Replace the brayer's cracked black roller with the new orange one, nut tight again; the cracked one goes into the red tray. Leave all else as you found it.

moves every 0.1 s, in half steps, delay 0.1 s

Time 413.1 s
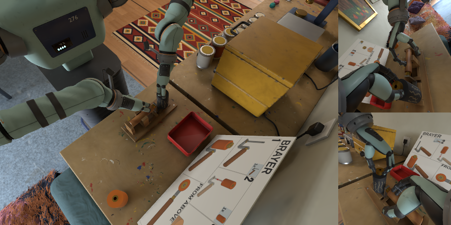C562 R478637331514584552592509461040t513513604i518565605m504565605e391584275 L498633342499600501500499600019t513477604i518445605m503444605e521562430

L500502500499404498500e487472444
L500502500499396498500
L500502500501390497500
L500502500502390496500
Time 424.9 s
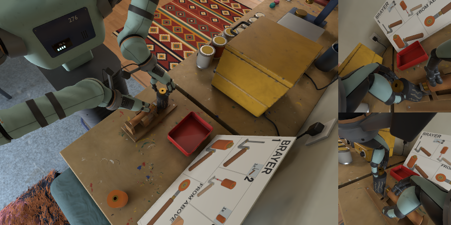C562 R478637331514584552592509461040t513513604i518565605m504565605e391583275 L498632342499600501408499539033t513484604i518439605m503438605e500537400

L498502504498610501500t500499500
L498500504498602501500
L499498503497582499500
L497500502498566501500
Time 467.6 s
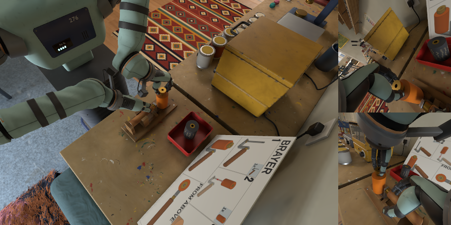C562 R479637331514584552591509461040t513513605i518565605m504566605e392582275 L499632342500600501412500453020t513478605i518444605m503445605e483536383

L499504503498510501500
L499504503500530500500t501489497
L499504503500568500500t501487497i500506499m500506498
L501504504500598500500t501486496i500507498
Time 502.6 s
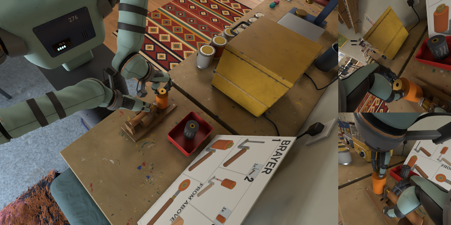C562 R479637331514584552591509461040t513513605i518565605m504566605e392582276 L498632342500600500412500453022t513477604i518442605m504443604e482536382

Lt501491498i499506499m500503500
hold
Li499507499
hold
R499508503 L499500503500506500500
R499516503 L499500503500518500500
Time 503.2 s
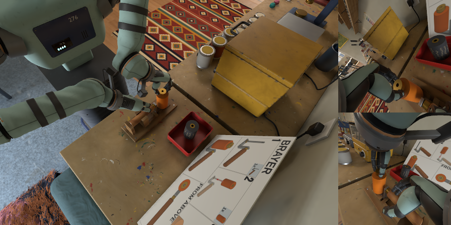C562 R479637331514584552591509461040t513513605i518565605m504566605e392582276 L498632342500600500412500453021t512477604i518442606m504445605e482536382

R498518504 L501502504500550500500
R498518504 L501500504500584500500
L499500503498598501500
R499516506 L499502503498602501500t500489497i500508498e586518580
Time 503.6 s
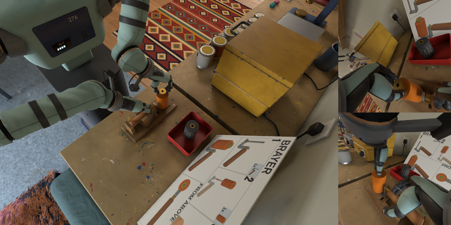C562 R479638330515584552592508461039t513513605i518565605m505565604e392584275 L498632343500600501402500479021t514477604i517443606m504445605e487534388

R499514503m498502502 L500502500498604501500t500488496i500509497m500502499e604542597
Rm498503503 L502502499498604501500
Rm498504503 L500502500498602501500m500503499
Rm498505503 L498500501498600501500
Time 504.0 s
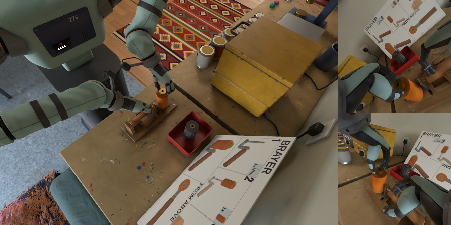C562 R479639331515584551592507461037t513513605i518565605m505562603e392584275 L499632343500600501422499562020t513476604i517442605m503445605e506541407

Rm497507504 L498500501498596501500t501488497
Rm497508504 L498502501501590502500e519522552
Rm497509504 L498502501501582502500
Rm497510504 L501502497499570503500e508512516
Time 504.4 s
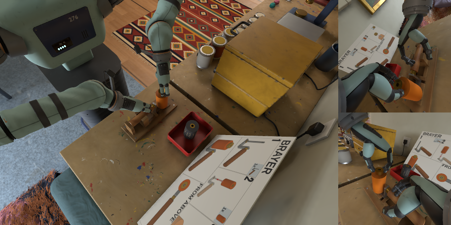C562 R479639331515584551592507461037t513513605i518565605m504561604e392584275 L499632343500600501475499597019t513476604i517442605m503445604e515548424

Rm496511504 L499502496498562501500e529554522
Rm496511504 L498502497498566501500e542586528
Rm496512504 L499502498499584503500t499491498i500508499m500501500
Rm496513503 L499502498499598503500
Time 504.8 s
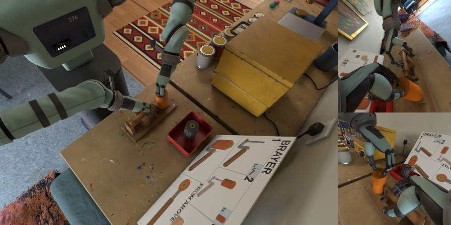C562 R479639331516584551592507461037t513513605i518565605m503562604e392584275 L499632343501600501534499594019t513476604i517442605m503445605e520559428

Rm497514503 L497502499499604503500t499491497i500509498m500502499
Rm497515503 L497502499499594503500t499490497i500511497m501503499
L497502499498560501500
Rm497516503 L497502499500530500500t499493498i500507498m500502499e501520476
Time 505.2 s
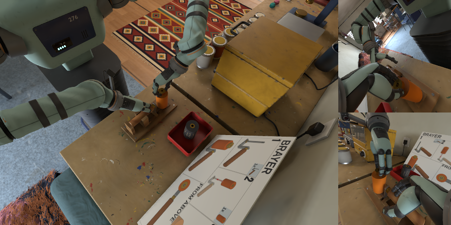C562 R479639331516584551592507461037t513513605i518565605m503562605e392584275 L499632342499600500588500547019t514476604i517442606m503445605e524574421

Rm496517503 L497502502502518499500t498498500i500501500m499500500
Rm496518503 L498502504502516499500t498500500i500499500m500498500
L498502501502514499500t498500500i500498500m500497500
Rm496518503 L500502500502512499500t499501500i500497500m500498500e500510488
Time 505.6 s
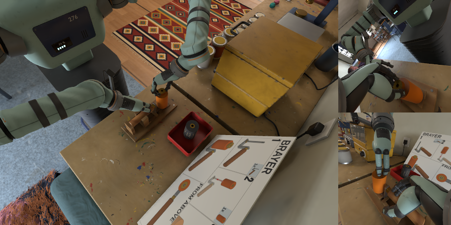C562 R479638331515584551592507461038t513513605i518565605m503563605e392584275 L498632342499600500595501530022t515477605i517441606m503444605e524577418

L500502500500514500500t500501499i500497500m500498500
Rm496518503 L500504500500514500500t499504499i500496500m500495500
L499502498500510500500t499505500i500498500
R500516500m496519503 L499502498m501496500
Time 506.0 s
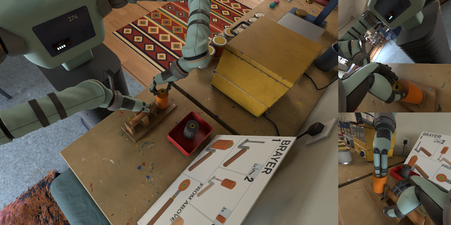C562 R479638331516585551592507461039t513513605i518565605m503564605e392584275 L498632343499600500598501520028t514480604i517438606m503441605e524579415

R500510500 L502502499500496500500
R500502500 L503504501500476500500
R501496502 L501504502502436499500
R501494502m498510500 L501502502502406499500
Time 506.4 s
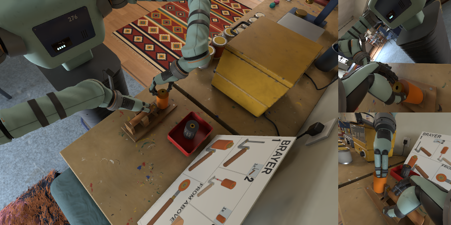C562 R479638331515584551592508461042t513513605i518565605m502572607e392583275 L498632342499600500597501526034t513484605i517437606m504437605e525579417

Rm503491499 L498498504499394498500
Rm504485498 L496498505499394498500
R495500503m503487498 L495500503497404499500
Rm501493498 L496500501497412499500
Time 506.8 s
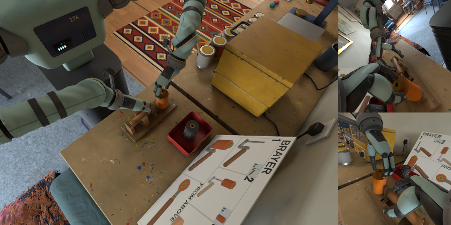C562 R479637331514584552591509461043t513513605i518565605m503573607e392582276 L499633343500600502553498585035t513484605i517437606m504437605e524571430

L496502501500414500500
L497502502500414500500
L498500501499412498500e492478465
L497500499499402498500
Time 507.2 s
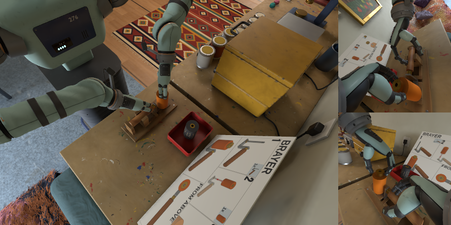C562 R479637331514584552591509461040t513513605i518565605m504566605e392582276 L499633343499600502489498599035t513484605i517437606m504437605e522563430

L497500499499394498500
L497500499499392496500
L497500499499404496500e454452401
L496500498501438497500
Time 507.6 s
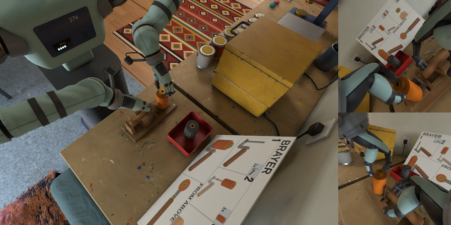C562 R479637331514584552591509461040t513513605i518565605m504566605e392582276 L499633343498600500422499563035t513484605i517437606m504437605e518556414

L496500498501470497500
L498500501501486497500
L499502503502492499500
hold
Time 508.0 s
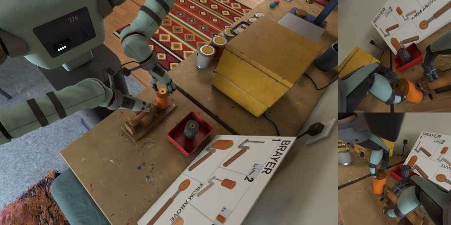C562 R479637331514584552591509461040t513513605i518565605m504566605e392582276 L498632342500600500407500536035t513484605i517437606m504437605e512551404

hold
hold
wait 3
L497502502
hold
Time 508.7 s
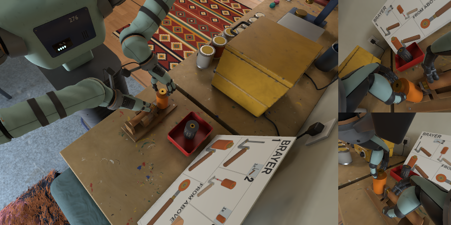C562 R479637331514584552591509461040t513513605i518565605m504566605e392582276 L498632342500600500406500535035t513484605i517437606m504437605e511551404

L498502501
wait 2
R498506501
R498514501 L500502500
R498518501
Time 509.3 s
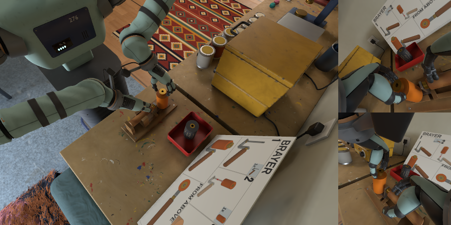C562 R479637331514584552591509461040t513513605i518565605m504566605e392582276 L498633342500600500406500535035t513484605i517437606m504437605e511551403

R498518501
R498518501m499501501 Lt500498500i500502500
Lt500494500i500506500m500504501
Li500507500
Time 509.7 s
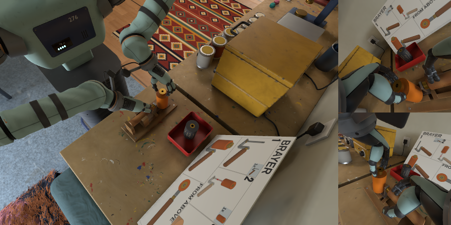C562 R479639331515584551592507461038t513513605i518565605m505563603e392584275 L498632342500600500406500535033t513483605i517438606m504437605e512551403

Rm498503503 Lt500495500i500507500m500505500
Lt500495500i500502500m500506500
Lt499500500m500506500
Rm497506504 Lm500505500
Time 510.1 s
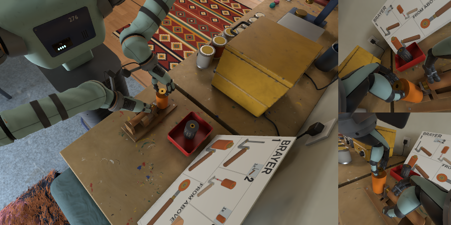C562 R479639331515584551592507461038t513513605i518565605m505562603e392584275 L498633342500600500406500535023t513479605i517442606m504443606e512551403

Lt500492498i500508498m500502499
Rm497508504 Lt502481494i500514496m500504497
Rm496509504 Lt502479494i500514496
Rm496509504 Lm500505498
Rm496510504 L499500498500504500500
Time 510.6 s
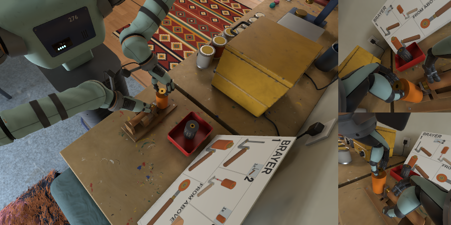C562 R479639331516584551592507461038t513513605i518565605m504562604e392584275 L498633342500600500406500535020t513477604i518444606m504445605e512551403

Rm496510504 L500500500500514500500t502482494m500506498
Rm496511504 L498500501500532500500i499514495
L498500501500554500500i499515495
Rm496512504 L500502500498566501500t500483495i499514496
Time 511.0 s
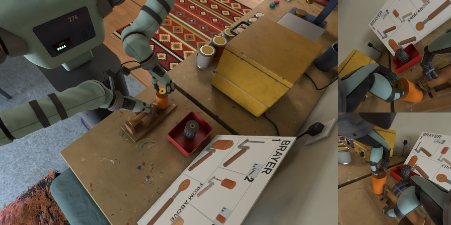C562 R479638331516584551592507461038t513513605i518565605m504563605e392584275 L498633342500600500409500542020t514476604i518444606m503444605e514553407

Rm496513504 L500502500498568501500t499481493i499515495m501507497
Rm496513503 L500500500500568500500t497479492i499516494
Rm496514503 L500500500500566500500t496477491i498518493m501508497
Rm496515503 L500500500498552501500t494477491
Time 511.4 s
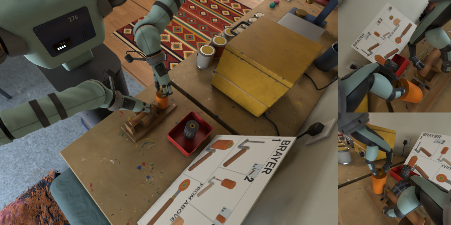C562 R479638331516584551592507461038t513513605i518565605m503563605e392584275 L498633342500600501445500583017t519475604i518445606m503446605e520560420

L500500500498532501500t493478491
Rm496516503 L498500501500516500500t491478491i501519493
L498500501
Rm496516503 Lt489478491
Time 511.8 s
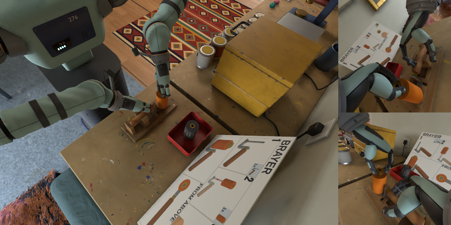C562 R479638331516584551592507461038t513513605i518565605m503563605e392584275 L498633342501600500468500595016t521474604i516445605m503446605e521562426

Rm496517503 L498500501499502503500
hold
Rm495518503 Lt488478491
Lt492480492i498517494m501507497
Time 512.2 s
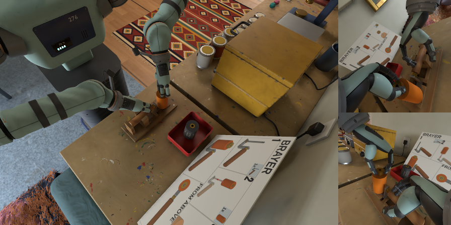C562 R479638331516584551592507461038t513513605i518565605m503563605e392584275 L498633342500600500469500595016t520474604i519445606m503446605e522563427

L500500500500506500500t495491498i499507498m501504499
Rm495518502 L501502502500512500500t501501500i500499500m500501500
L501502502500514500500t501502500i500498500m501500500
Rm496519502 L500502500501514502500t500502500i500498500m500499500
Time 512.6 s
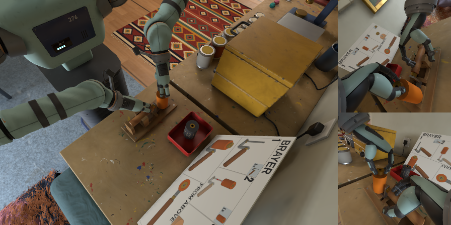C562 R479638331516584551592507461039t513513605i518565605m503564605e392584275 L498632342500600499473501596017t520475604i519445606m502444605e522563427

L500502500501514502500t499503500i500498500m501498499
L500502500500514500500t499504500i500497500m500497499
L500502500500512500500t496508500i499494499m501493499
Rm496519503 L500504500500510500500t494506501i499496500m501493500
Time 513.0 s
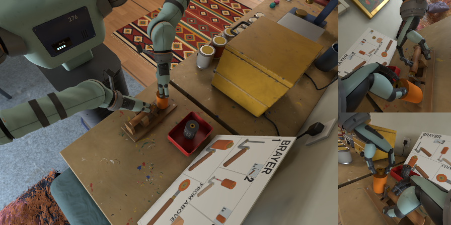C562 R479638331516584551592507461039t513513605i518565605m503565605e392584275 L498632342500600500483500599024t520478604i519441606m503441605e522563429

R500514500 L502504499502500499500t494504500m501497500
R500506500 L503504501501488502500e496490493
R502500499 L501502502501464502500t498501500
R501494502m498510501 L499502503500438500500m500501500
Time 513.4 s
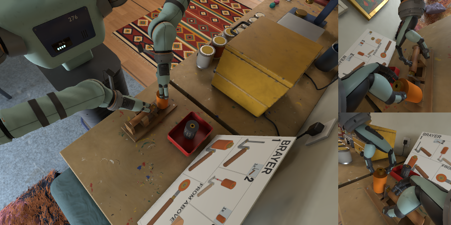C562 R479638331515585551592507461040t513513605i518565605m503566605e392583275 L498632342500600500485500599034t515484604i518437606m504436605e522563429

R497490502m502491499 L497500502499424498500t499500500
Rm503484498 L494498502501418497500
R495500503m503486498 L494500502502418499500
Rm502492498 L496502501501420497500e463458417
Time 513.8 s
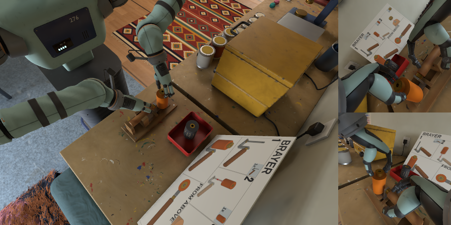C562 R479637331514584552591509461043t513513605i518565605m502573607e392582275 L499633342499600500435499576034t513484604i518437606m504437605e519559419

Rm501497499 L497502499501436497500
L497500499501462497500
L497502499502482499500
L498502501500492500500
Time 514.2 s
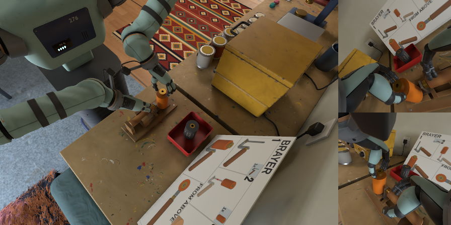C562 R479637331514584552591509461040t513513605i518565605m504566605e392582276 L499632342500600500409500541034t513484604i518437606m504437605e513552405

L499502503500496500500
R498502501
L498502501500498500500
hold
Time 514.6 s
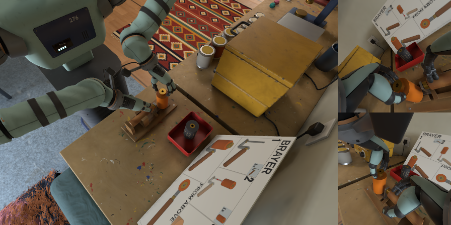C562 R479637331514584552591509461040t513513605i518565605m504566605e392582275 L499632342500600500406500535034t513484604i518437606m504437605e512551404

hold
R499508503 L498502501
R499516503 L500502500
R498518501
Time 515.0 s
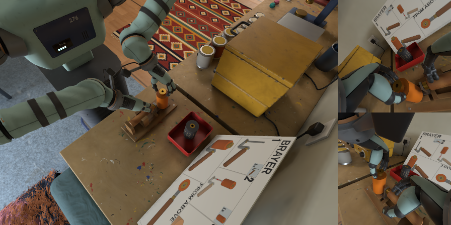C562 R479637331514584552591509461040t513513605i518565605m504566605e392582276 L498632342500600500406500534034t513484604i518437606m504437605e512551404

R498518501
R498518501 Lt500498500i499505499m500502500
R497516502 Lt500495500i499507499m500504500
Li500506500
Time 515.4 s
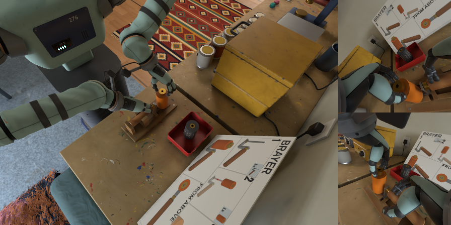C562 R480639330515584551592507461039t513513605i518565605m505564603e392584275 L499632342500600500406500534033t513484604i518438606m504437605e512551404

Rm498502503 Lt500496500i500504500m500504500
Rm498503503 Lt500496500i500504500m500504500
Lt500501500i500499500m500504501
Rm497504504 Li500499500m500504501
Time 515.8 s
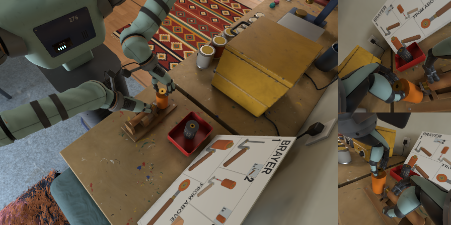C562 R480639330516584551592507461038t513513605i518565605m505563603e392584275 L499633342500600500406500534024t513480605i518444605m504442605e512552404

Rm497505504 Lm500505500
Lt500499500i500501500m500501500
Rm496506504 Lt500491499i500506499m500502499
Rm496507504 Lt501486497i500508498m500503498
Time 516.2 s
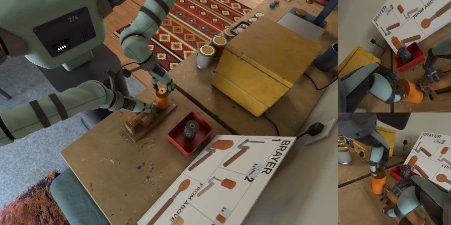C562 R480639330516584551592507461038t513513605i518565605m505563604e392584275 L499632342500600500406500534024t513481605i518443605m504446606e512552404

Lt501487497i500508498m500505498
Rm496508503 L499502498500502500500t501485496i499510497m500506498
L499502498500508500500t501484495i499511496m500507497
Rm496508503 L498500501500518500500
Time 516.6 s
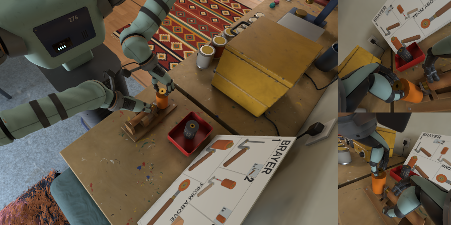C562 R480638330516585551592506461038t513513605i518565605m504563605e392584275 L499633342500600500406500535020t513478604i518445605m503446605e512552404

Rm496509503 L498500501500540500500
L500502500500558500500i500512496
Rm495510503 L500500500500566500500t500482494i500514495
L497500499500568500500t497480493i500517494m501506497
